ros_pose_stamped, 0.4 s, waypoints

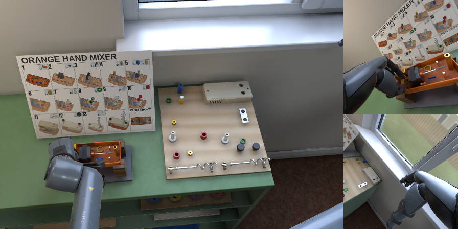R 421 -331 405, 0 0 -100, 100 0 0, 96, tips 17 -13 122, 29 106 123, 6 107 125, -18 107 121. L 576 466 128, 12 2 -99, -99 -1 -12, 4, tips 16 -33 123, 25 -61 125, 6 -45 63, -14 -43 56. Camera 104 381 1011, 48 -24 -84, -41 -91 4
right_pose: {position: {x: 0.4209, y: -0.3310, z: 0.4048}, orientation: {x: -0.709, y: -0.705, z: -0.001, w: 0.001}}
right_gripper: {position: 0.0960}
right_thumb: {thumb_x: 0.0169, thumb_y: -0.0127, thumb_z: 0.1219}
right_index: {index_x: 0.0291, index_y: 0.1060, index_z: 0.1235}
right_middle: {middle_x: 0.0056, middle_y: 0.1070, middle_z: 0.1246}
right_ring: {ring_x: -0.0180, ring_y: 0.1068, ring_z: 0.1211}
left_pose: {position: {x: 0.5755, y: 0.4664, z: 0.1275}, orientation: {x: -0.711, y: 0.700, z: -0.036, w: 0.048}}
left_gripper: {position: 0.0036}
left_thumb: {thumb_x: 0.0160, thumb_y: -0.0326, thumb_z: 0.1235}
left_index: {index_x: 0.0247, index_y: -0.0605, index_z: 0.1249}
left_middle: {middle_x: 0.0056, middle_y: -0.0449, middle_z: 0.0634}
left_ring: {ring_x: -0.0136, ring_y: -0.0434, ring_z: 0.0561}

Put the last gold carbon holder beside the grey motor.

right_pose: {position: {x: 0.4209, y: -0.3311, z: 0.4047}, orientation: {x: -0.709, y: -0.705, z: 0.000, w: 0.001}}
right_thumb: {thumb_x: 0.0168, thumb_y: -0.0127, thumb_z: 0.1219}
right_index: {index_x: 0.0291, index_y: 0.1059, index_z: 0.1235}
left_pose: {position: {x: 0.5779, y: 0.4678, z: 0.1232}, orientation: {x: -0.712, y: 0.701, z: -0.031, w: 0.025}}
left_gripper: {position: 0.0000}
left_thumb: {thumb_x: 0.0192, thumb_y: -0.0447, thumb_z: 0.1202}
left_index: {index_x: 0.0237, index_y: -0.0485, index_z: 0.1208}
left_middle: {middle_x: 0.0056, middle_y: -0.0450, middle_z: 0.0634}
left_ring: {ring_x: -0.0134, ring_y: -0.0435, ring_z: 0.0561}
